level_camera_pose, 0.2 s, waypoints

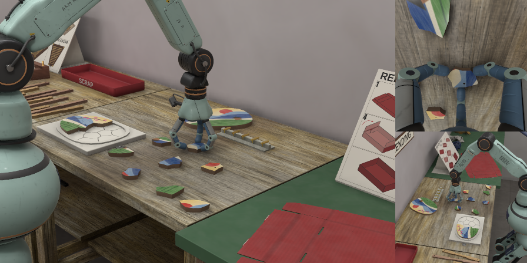R -3 652 1618, 0 100 0, 96 0 28, 49, tips 0 -32 134, 28 16 134, -28 16 134. Base. Camera 660, 0 35 94, 100 -1 0
R499663655500600500596500528049t500500500i500500500m500500500 B500500500

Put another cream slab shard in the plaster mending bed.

R499663655500600500596500528040t500505499i496498499m504497499
